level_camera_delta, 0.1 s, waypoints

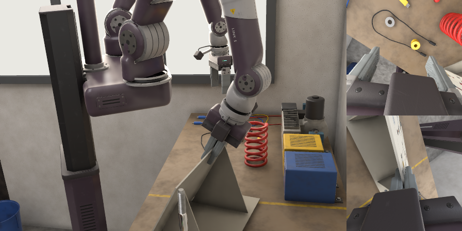R 58 428 859, -42 88 22, -78 -47 41, 7. L 146 426 1420, 0 100 0, 28 0 -96, 94. Base. Camera 1450, -2 35 94, 100 7 0

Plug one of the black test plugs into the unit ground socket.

R500503501500500499493 L500500500500500500500 B501499500
